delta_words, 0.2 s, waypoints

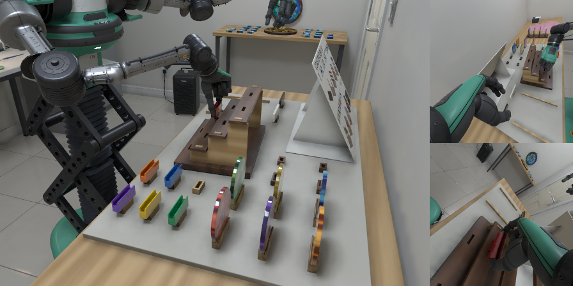R 9 387 980, 20 98 -6, 25 0 97, 43, tips 15 7 125, 15 86 125, 6 45 62, -10 43 56, -22 42 51. L 205 186 1289, -34 92 -17, -45 0 89, 40, tips 15 -19 125, 23 -74 125, 6 -74 125, -10 -40 66, -22 -39 59. Base. Camera 501, 0 46 89, 100 -1 0

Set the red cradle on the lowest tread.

R right 1 down 2 near 1 close 15t500520498i502479498m500500500r500500500l501499500 L open 1t500500500r500500500l500500500 B500500500
